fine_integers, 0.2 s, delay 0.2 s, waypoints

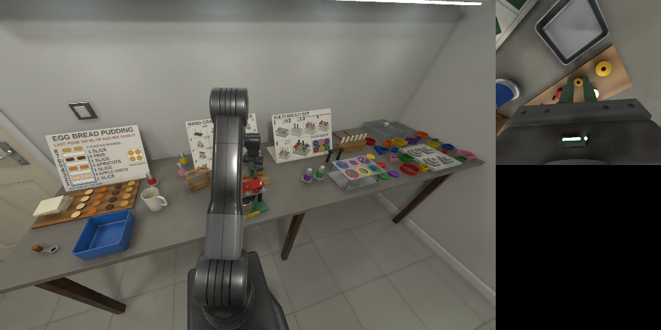R 581 -236 26, 0 0 -100, -50 -87 0, 17. Base. Camera -86 -24 685, 74 -20 -65, -27 -96 0
58071,-23605,2568,-30319,8082,12,1677,0,0,0

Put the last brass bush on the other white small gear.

58076,-23648,3267,-30392,7833,30,0,-8,-70,2
